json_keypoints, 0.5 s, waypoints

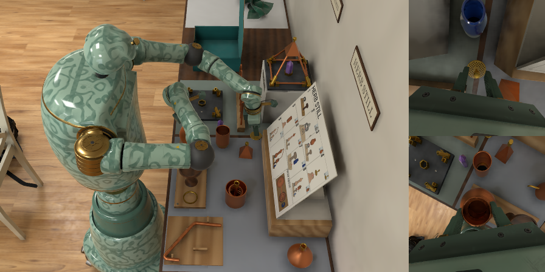R 321 106 179, 23 19 -95, 65 -76 0, 58. L 592 208 42, 18 -1 -98, -8 -100 -1, 36. Base. Camera 402 -1010 1400, -2 65 -76, 100 2 -1
{"right": {"points": [293.8, 82.6, 293.3, 295.9, 135.7, 178.8, 346.7, 75.8, 178.9]}, "left": {"points": [570.2, 208.8, 159.6, 589.4, 180.0, 41.4, 594.0, 235.4, 41.7]}, "base": [0.0, 0.0, 0.000]}

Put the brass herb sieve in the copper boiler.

{"right": {"points": [293.3, 83.2, 288.6, 298.7, 132.5, 174.1, 342.9, 80.3, 174.2]}, "left": {"points": [570.0, 209.1, 159.4, 590.7, 198.0, 41.3, 592.4, 218.1, 41.4]}, "base": [-0.1, 0.0, 0.000]}
